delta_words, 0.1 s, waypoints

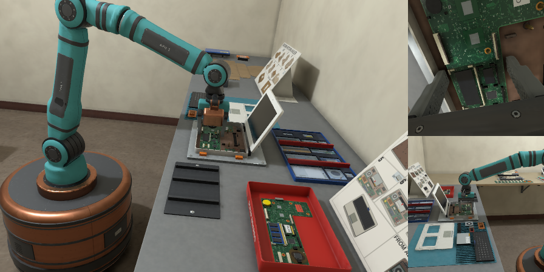R 69 463 1023, 0 100 0, 100 0 -4, 78. Camera 478, 4 43 90, 100 -9 0

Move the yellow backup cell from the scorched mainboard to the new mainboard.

R right 3 up 26 near 12 tipaway 0 open 1
